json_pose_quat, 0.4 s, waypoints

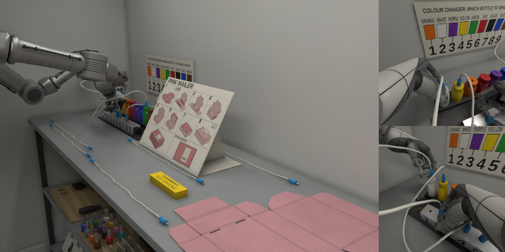R 690 183 912, -10 50 -86, 98 21 1, 0, tips 18 38 122, 19 61 122, 7 49 67, -11 46 60. L 777 278 968, 0 -52 -86, -100 0 0, 0, tips 18 -40 121, 19 -63 123, 7 -48 68, -11 -46 60. Base. Camera -3 -1570 1361, 53 80 -28, 83 -55 -1
{"right": {"position": [0.690, 0.183, 0.912], "rotation": [0.205, -0.604, -0.751, -0.170], "gripper": 0.000, "thumb": [0.018, 0.038, 0.122], "index": [0.019, 0.061, 0.122], "middle": [0.007, 0.049, 0.067], "ring": [-0.011, 0.046, 0.060]}, "left": {"position": [0.777, 0.278, 0.968], "rotation": [0.189, 0.681, -0.682, 0.190], "gripper": 0.000, "thumb": [0.018, -0.040, 0.121], "index": [0.019, -0.063, 0.123], "middle": [0.007, -0.048, 0.068], "ring": [-0.011, -0.046, 0.060]}, "base": [0.000, 0.000, 0.000]}

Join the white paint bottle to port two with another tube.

{"right": {"position": [0.690, 0.182, 0.902], "rotation": [0.206, -0.604, -0.751, -0.169], "thumb": [0.023, 0.069, 0.106], "index": [0.025, 0.035, 0.104], "middle": [0.007, 0.048, 0.067], "ring": [-0.011, 0.046, 0.061]}, "left": {"position": [0.777, 0.277, 0.958], "rotation": [0.191, 0.681, -0.682, 0.189], "thumb": [0.022, -0.070, 0.106], "index": [0.025, -0.035, 0.104]}}
